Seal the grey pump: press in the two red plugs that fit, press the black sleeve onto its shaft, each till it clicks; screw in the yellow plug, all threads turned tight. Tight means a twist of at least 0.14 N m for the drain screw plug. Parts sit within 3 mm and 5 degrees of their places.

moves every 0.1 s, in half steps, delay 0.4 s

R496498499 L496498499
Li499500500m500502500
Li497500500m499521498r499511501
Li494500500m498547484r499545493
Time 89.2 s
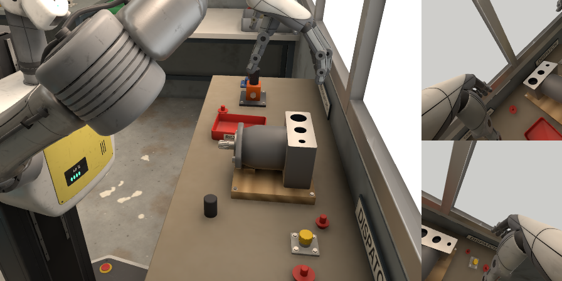C532 R532560407500600500594500466104t509490633i525612635m507613635r489613631e469536342 L542567506500600500406500534104t509510633i525388635m507387635r489387631e469564571

Li493500500m500557458r500563468
Lm501540455r501552444
Lm502516469r502522451
hold
Lm500501493r500499492
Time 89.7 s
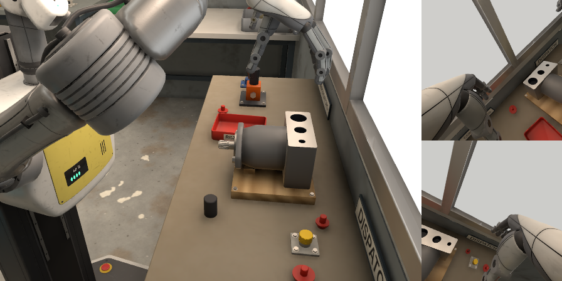C532 R532560407500600500594500466104t509490633i525612635m507613635r489613631e469536342 L542567506500600500406500534093t509510633i521388635m505414631r488406632e469564571

Lt500498501i499501500m500500495r500500498
L494502501t501494501i500504501
L486506507t502491500i500506500
L486506507t502490500i500507499
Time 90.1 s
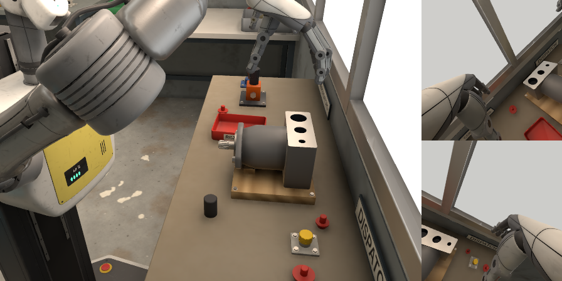C532 R532560407500600500594500466104t509490633i525612635m507613635r489613631e469536342 L542567506500600500406500534073t509510633i517389635m507453585r489457573e469564571

Lt501494499i500507499
L496498499t501495499i500507499
Lt501493500i500509500
Lt502491500i500510500
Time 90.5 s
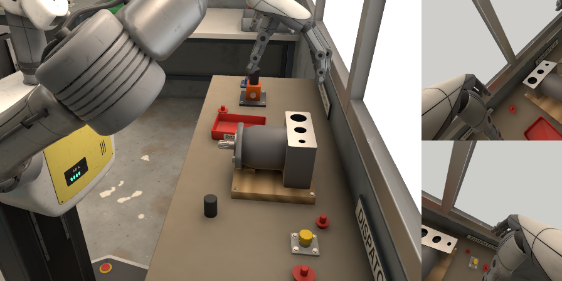C532 R532560407500600500594500466104t509490633i525612635m507613635r489613631e469536342 L541568506500600500406500534064t510504635i516395636m507453581r489457571e470567571

Lt502490500i500510500
L496498499t502489500i500510500
L493498496t502489500i500511500
L493496496t502491500i500511500
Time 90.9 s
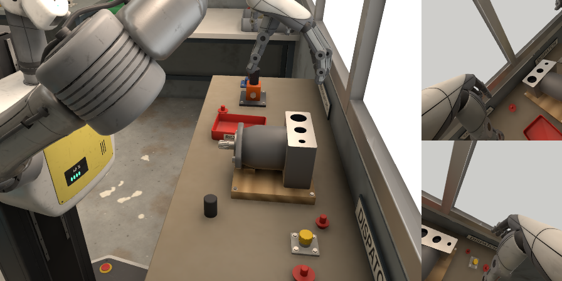C532 R532560407500600500594500466104t509490633i525612635m507613635r489613631e469536342 L541569507500600500406500534049t511495634i517406635m507453580r489457571e470568572

Lt501493500i500510500
Lt501493500i500504500
Lt500499500
Lt501488497i502515496m500500498r500500498
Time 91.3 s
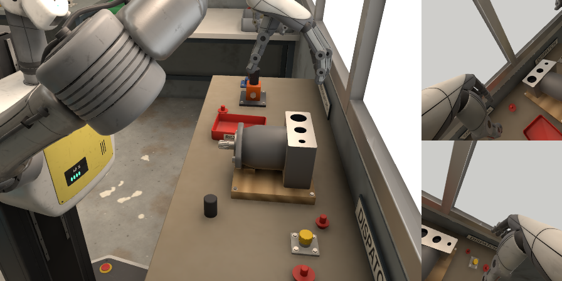C532 R532560407500600500594500466104t509490633i525612635m507613635r489613631e469536342 L541569507500600500406500534029t513482634i517419635m507453580r489457571e470569572

Lt500501500i500502500m500499500r501500500
Lt500499501i499498501
Lt500496500i500502500 B497497506
Lt502475492i503524491m500500497r499500497 B492488519
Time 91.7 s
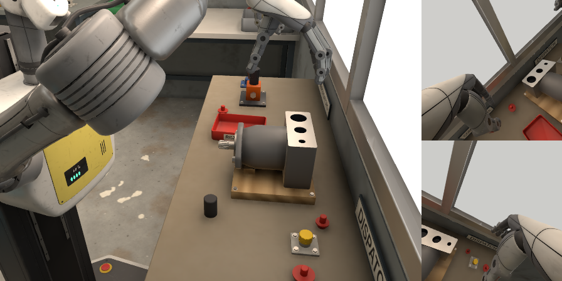C532 R532560407500600500594500466104t509490633i525612635m507613635r489613631e469536342 L540569507500600500406500534017t515474634i517427635m507453580r489457571e470568572

Lt500500501i499497500m500501500r499500500 B485477536
B478468551
Lt498511503 B473461563
B471457569
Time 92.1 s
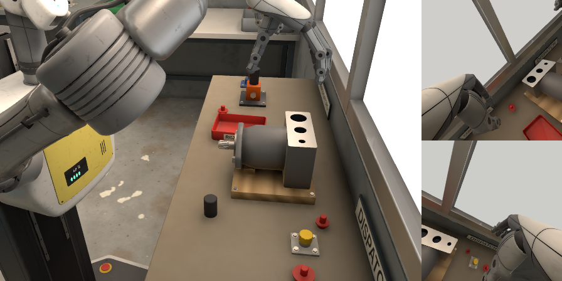C532 R532560408500600500594500467104t509490633i525612635m507613635r489613631e469536342 L540569507500600500406500533012t515470634i517432635m507452580r490457571e469568572

B472456571
B473458567
B476463559
B481472545
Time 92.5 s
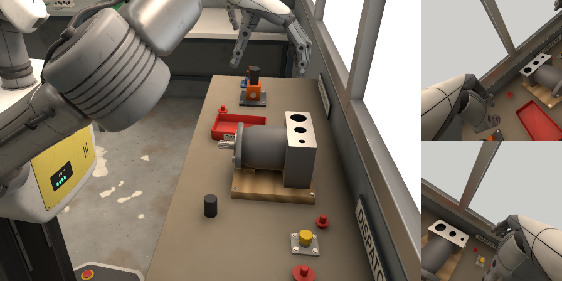C532 R523560417500600500598500480104t509490633i525612635m507613635r489613631e470535344 L517568517500600500402500520011t515469634i516430635m507453580r489457571e439568572

B488482529
B495493512
hold
hold
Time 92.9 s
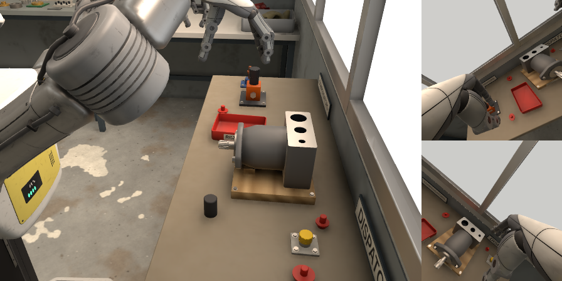C532 R509560429500600500600500499104t509490633i525612635m507613635r489613631e470536347 L484568526500600500400500501012t515469634i516429635m507453580r489457571e396568564

hold
hold
hold
hold
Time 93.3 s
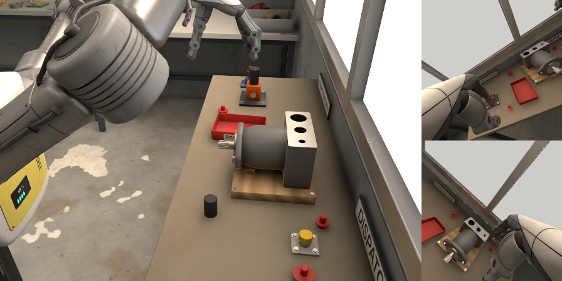C532 R505560432500600500600500504104t509490633i525612635m507613635r489613631e471536349 L475569528500600500400500496012t515469634i516429635m507453580r489457571e385568561

hold
hold
hold
hold
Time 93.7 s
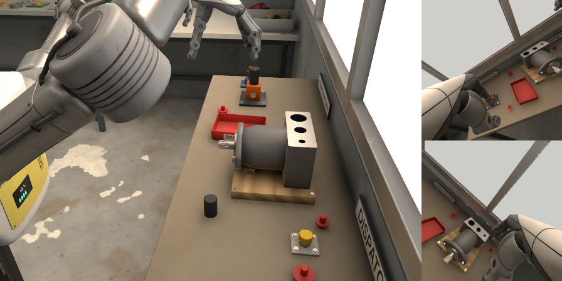C532 R504560432500600500600500504104t509490633i525612635m507613635r489613631e471536348 L475568527500600500400500496012t515469634i516429635m507453580r489457571e385568561

L500502500
L513520515498500500500
L536552534496500499500e518548512
L561592549495502497500e535586518
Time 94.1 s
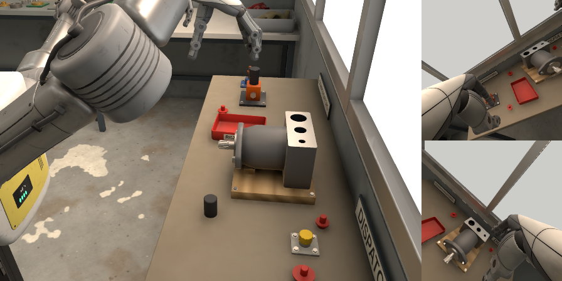C532 R505560432500600500600500504104t509490633i525612635m507613635r489613631e471536348 L475569528500600500400500496012t515469634i516429635m507453580r489457571e385568561

L582628550496506497500e548612516
L593656536498510498500e558624508
L594666509502514498500e564628497
L587658483504518499500e566622487
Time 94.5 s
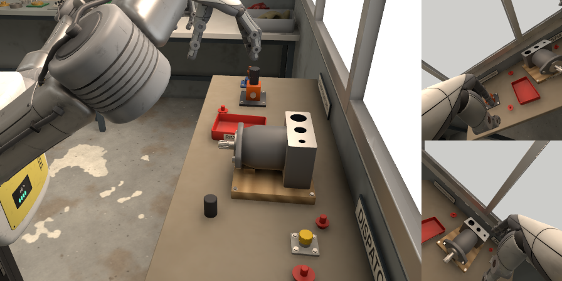C532 R504560432500600500600500504104t509490633i525612635m507613635r489613631e471536348 L478574531500600498400500496012t515469634i516429635m507453580r489457571e387573562

L572634466506518499500e563596480
L552600464506514499500e547574481
L528550475505510497500
L507516487
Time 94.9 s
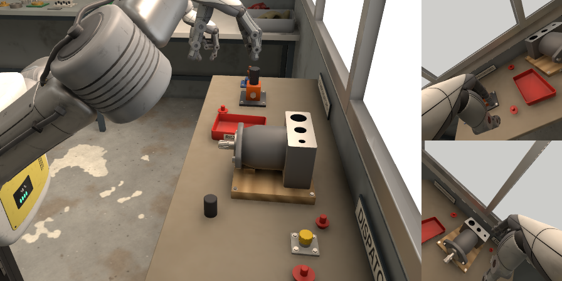C532 R505560432500600500600500504104t509490633i525612635m507613635r489613631e471536348 L497604539500600496400500503012t515469634i516429635m507453580r489457571e398597564

L499500496
hold
hold
hold
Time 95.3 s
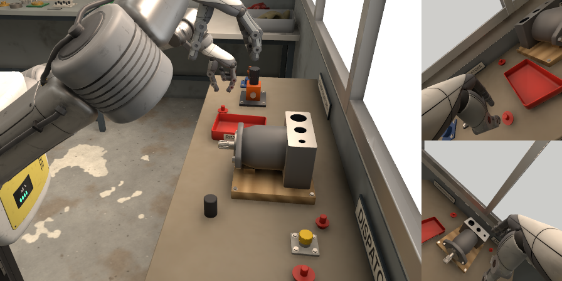C532 R505560432500600500600500504104t509490633i525612635m507613635r489613631e470535348 L509625533499600500401499513012t515469634i516429635m507453580r489457571e407611561

L496516497
L496534497
L498546500500498500500
L498544500
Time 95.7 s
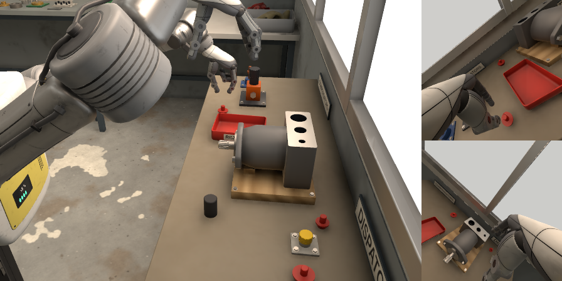C532 R505560432500600500600500504104t509490633i525612635m507613635r489613631e470536348 L509626533500600500401500514012t515469634i516429635m507453580r489457571e407612561

L498540500
L498532498t500499500i500500501
L498522498t500496500i500503500
L496514497i500505500
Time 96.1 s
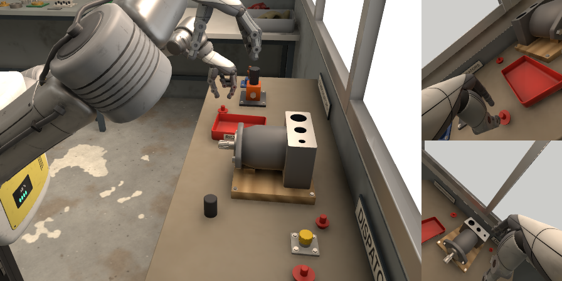C532 R505560432500600500600500504104t509490633i525612635m507613635r489613631e471536348 L509632533500600500401500513012t515469634i516429635m507453580r489457571e406615561

L496506497502500500500t501496500i501506500
Lt501497500i501505500
Lt500497500i500505500
Lt500497500i500505500
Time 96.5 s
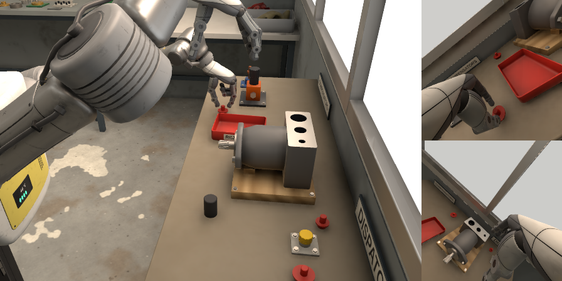C532 R505560432500600500600500504104t509490633i525612635m507613635r489613631e471536348 L509639533500600500401500513011t515468634i516429636m507453580r489457571e404619560

Lt500501500i500501500
Lt500493498i501508497m500500499r500500499
L498494500t501485495i502514494m500500497r500500497
L498476498t502480493i503518493m500500496
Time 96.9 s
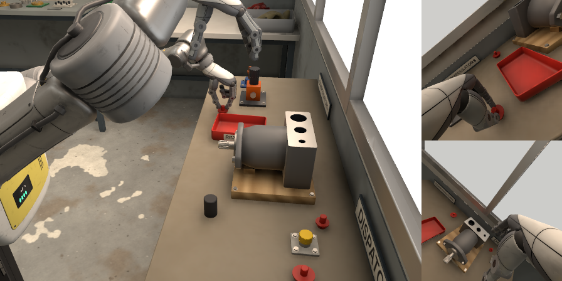C532 R505560432500600500600500504104t509490633i525612635m507613635r489613631e471536348 L509640533500600500401500513003t516464634i517436636m507453580r489457571e404620560

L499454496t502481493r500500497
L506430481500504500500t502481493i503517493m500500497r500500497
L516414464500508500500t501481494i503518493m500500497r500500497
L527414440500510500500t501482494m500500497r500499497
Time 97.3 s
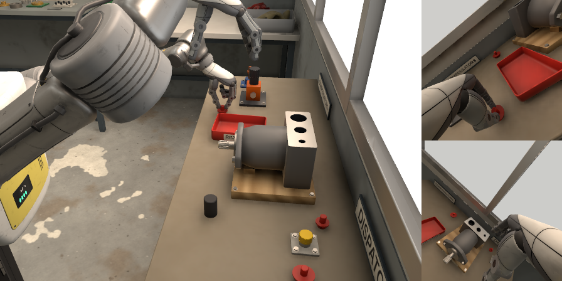C532 R505560432500600500600500504104t509490633i525612635m507613635r489613631e471536348 L509640533500600500401500513001t516464634i517439635m507453579r489456570e404620560

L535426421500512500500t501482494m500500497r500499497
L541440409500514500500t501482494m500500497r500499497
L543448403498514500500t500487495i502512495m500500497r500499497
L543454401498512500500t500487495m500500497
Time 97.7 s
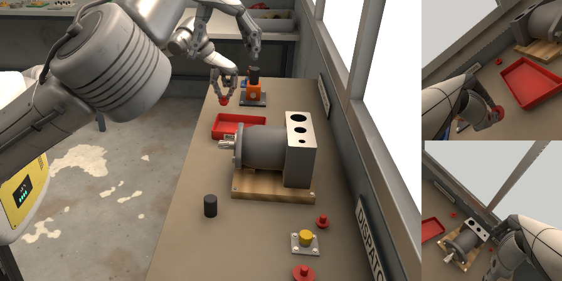C532 R505560432500600500600500504104t509490633i525612635m507613635r489613631e470536348 L510628530500600500401500515001t516462634i517438635m507453575r489456566e410613560

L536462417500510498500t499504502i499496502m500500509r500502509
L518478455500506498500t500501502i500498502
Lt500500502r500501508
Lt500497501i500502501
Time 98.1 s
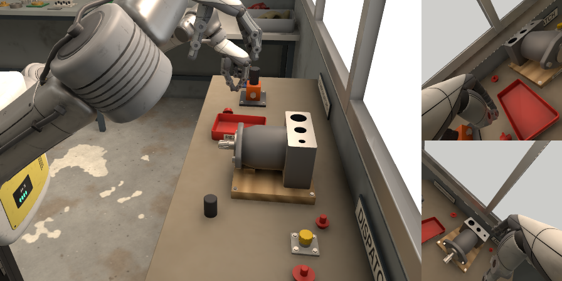C532 R505560432500600500600500504104t509490633i525612635m507613635r489613631e471535348 L519615512499600500403499524000t518456632i518445633m507453571r489455562e427608554

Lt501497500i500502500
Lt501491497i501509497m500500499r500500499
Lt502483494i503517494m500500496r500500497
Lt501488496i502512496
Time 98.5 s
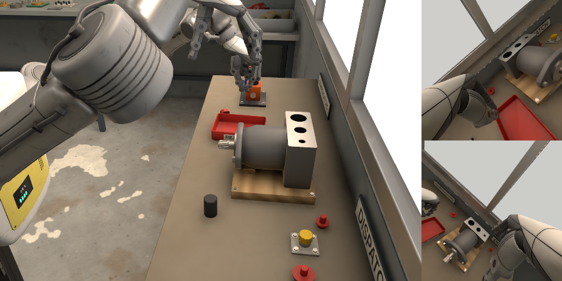C532 R505560432500600500600500504104t509490633i525612635m507613635r489613631e470535348 L524610502499600501404499529000t517458634i518443635m507453580r489457571e437607549

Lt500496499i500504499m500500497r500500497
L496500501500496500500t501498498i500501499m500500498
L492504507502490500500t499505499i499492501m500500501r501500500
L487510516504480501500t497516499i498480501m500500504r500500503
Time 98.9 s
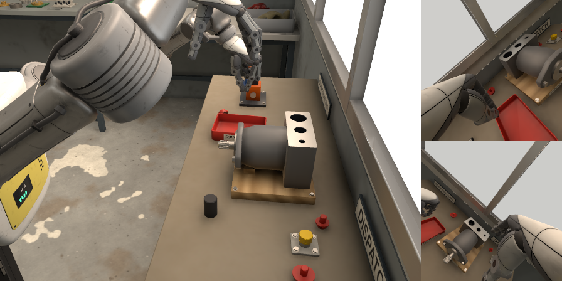C532 R505560432500600500600500504104t509490633i525612635m507613635r489613631e470535348 L524610502500600500404500529000t517456634i518444636m507453578r489457570e437607549

L481516523506472499500t497519500i498476501m500500505r500500504
L478520526508466500500i499482499
L477524530508462502500
L477524530508460502500
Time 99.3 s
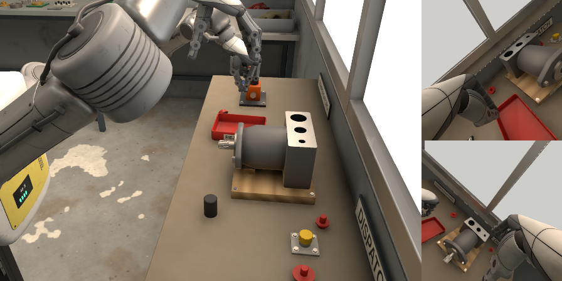C532 R505560432500600500600500504104t509490633i525612635m507613635r489613631e470535348 L523611503500600501403500526000t517459634i518445635m507453575r489457567e436607549

L477524530508462502500
L477522530508462502500
L477522530508462502500i500500499
L478522528508464502500t500499500
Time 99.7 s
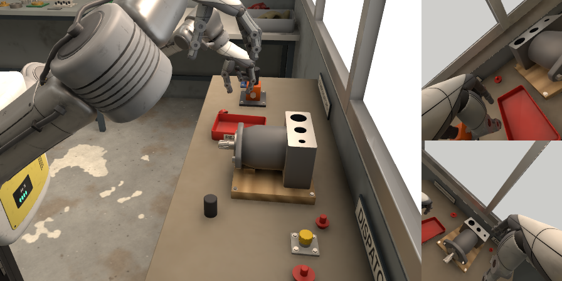C532 R505560432500600500600500504104t509490633i525612635m507613635r489613631e470535348 L519615509499600505400499503024t514477634i517421636m507453580r489457571e432608552

L481520525506468501500e488490508
L483518521506472501500e485474511
L484512519506476501500e490462510
L487510516506478501500e492474507
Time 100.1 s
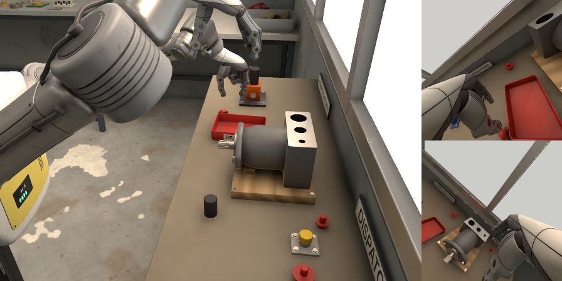C532 R505560432500600500600500504104t509490633i525612635m507613635r489613631e471535348 L515621516496600509403498475025t514478634i517421636m507453580r489457571e429609553

L489508514504482501500e500490502
L492506511502488500500e498496502
L493506505502492500500e500496500
L495500503502494498500e498488502
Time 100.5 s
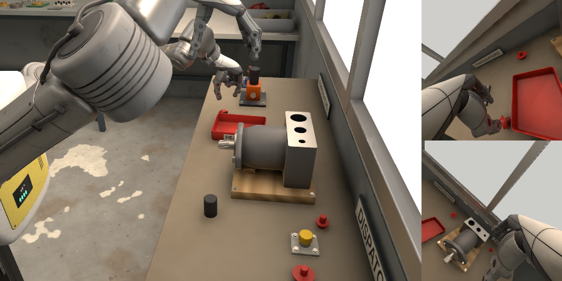C532 R505560432500600500600500504104t509490633i525612635m507613635r489613631e471535348 L511625521493599512411499455024t514477634i517421635m507453580r489457571e426604555

hold
hold
hold
hold
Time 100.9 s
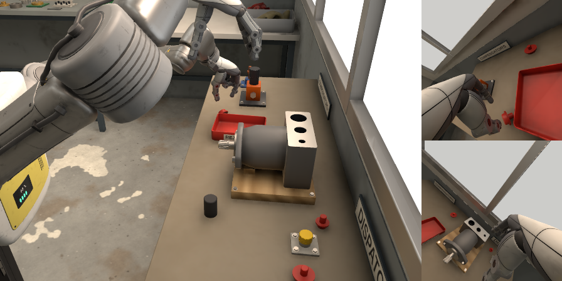C532 R505560432500600500600500504104t509490633i525612635m507613635r489613631e471535348 L510627523491599513416500446024t514477634i517421635m507453580r489457571e425601556

hold
hold
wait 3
L496514499500496500500
L493532503500494500500
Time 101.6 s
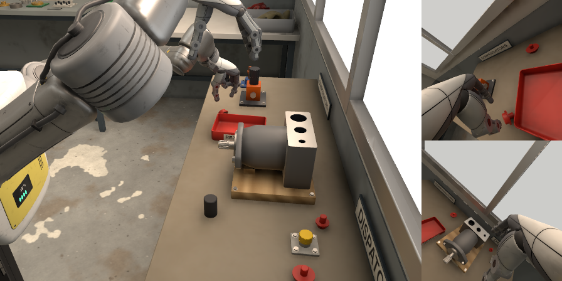C532 R505560432500600500600500504104t509490633i525612635m507613635r489613631e471535348 L510627524492599513416500445024t514477634i517421635m507453580r489457571e424600556

L493540505
L493538503500498500500
L494534501500498500500
R496498497 L494530501
L496522501
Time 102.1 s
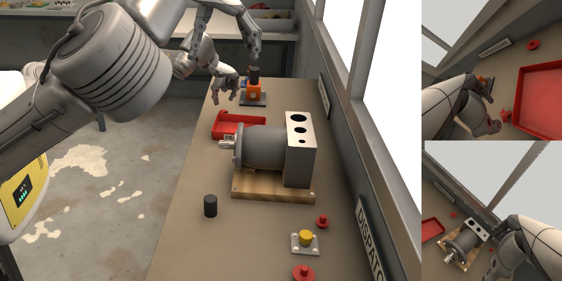C532 R505560432500600500600500504104t509490633i525612635m507613635r489613631e471535348 L509632524491599513418500443024t514477634i517421635m507453580r489457571e424602556

L496518501
L496512501
L498508500
hold
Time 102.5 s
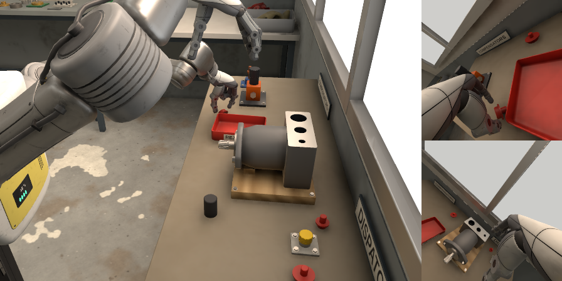C532 R505560432500600500600500504104t509490633i525612635m507613635r489613631e471535348 L508639525491599513418500442024t514477634i517421635m507453580r489457571e422605557

L498500498
Lt500498500
Lt501495500i500504500
hold
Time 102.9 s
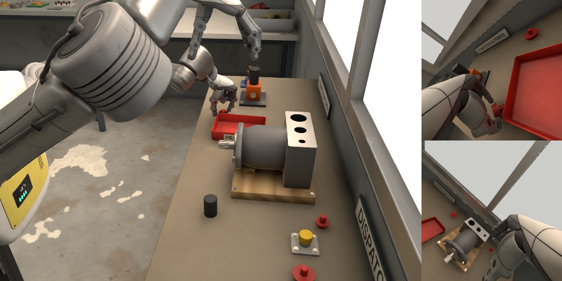C532 R505560432500600500600500504104t509490633i525612635m507613635r489613631e471535348 L508642526491599513418500442024t514477634i517421635m507453580r489457571e421607557

Lt501496500i500504500
Lt501496500i500504500
Li500504500
Lt501496500i500504500
Lt501496500i500504500
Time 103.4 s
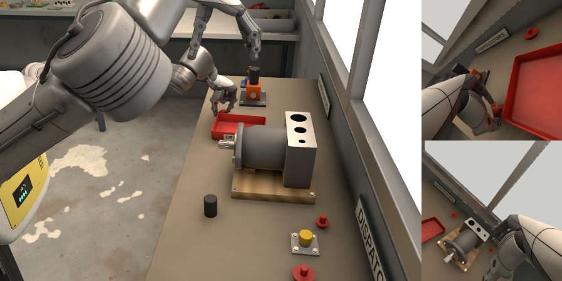C532 R505560432500600500600500504104t509490633i525612635m507613635r489613631e471535348 L508642526491599513418500442018t515473634i517424635m507453580r489457571e421607557

Lt500499500i500504500
Lt500497499i500503499
Lt501492498i501508498m500500497r500499497
Lt501487497i501511497r500500497
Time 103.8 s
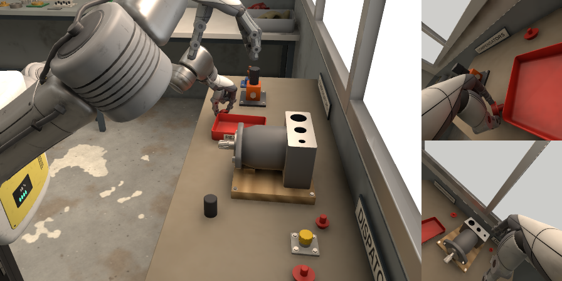C532 R505560432500600500600500504104t509490633i525612635m507613635r489613631e471535348 L508642526491599513418500442013t515470634i517428635m507453580r489457571e421607557

Lt501492498i501506498m500500496r500500497
Lt500495499i500504499m500500497r500500497
Lt500495499m500500497r500500497
Lt500495499m500500497r500500497
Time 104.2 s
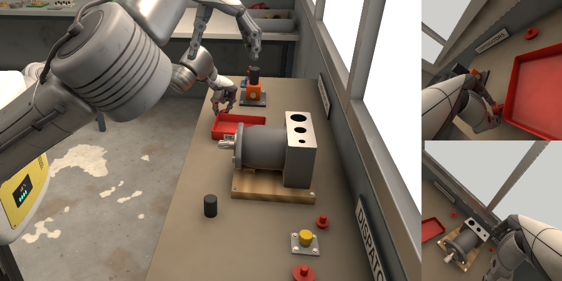C532 R505560432500600500600500504104t509490633i525612635m507613635r489613631e471535348 L508642526491599513418500442011t515469634i517429635m507453579r489456570e421607557

Lt500495499i501505499m500500497r500499497
Lt500494499i501507499m500500497
hold
L498494498t500494499m500500498r500499499
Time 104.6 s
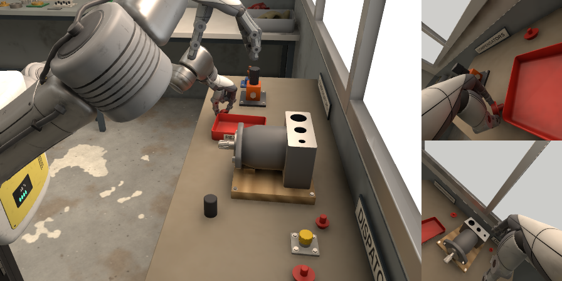C532 R505560432500600500600500504104t509490633i525612635m507613635r489613631e471535348 L508642526491599513418500442012t515468634i516429635m507452575r489456566e421607557

L498480498t500493498
L498464500498498498500
L500460502493494492500t500493498i501506498
L501466504487490483500t500493498
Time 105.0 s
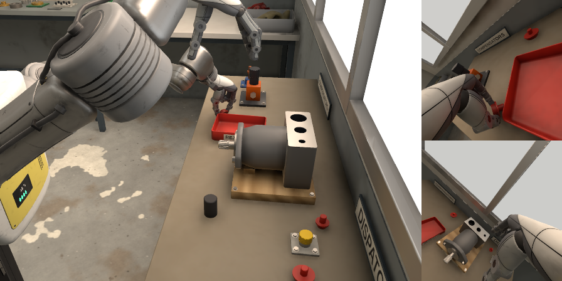C532 R505560432500600500600500504104t509490633i525612635m507613635r489613631e471535348 L508642526491599513418500442012t515469634i516429635m507452571r489455563e421607557

L505480507482486478500t500493498
L505492507481482476500t500493499
L505498507479482473500t500494499e465510511
L505500507479482473500t500493499
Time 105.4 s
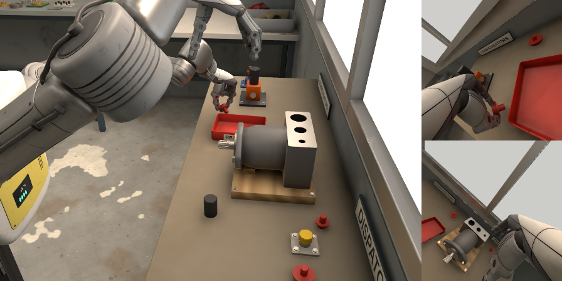C532 R505560432500600500600500504104t509490633i525612635m507613635r489613631e471535348 L509636526494599510420501440011t515469634i517429635m507452570r489454563e421605558

L505500507481484474500t500493498
L505500507481484474500t500493498
L505500507481484476500t500493498
L505500505482484478500t500493498
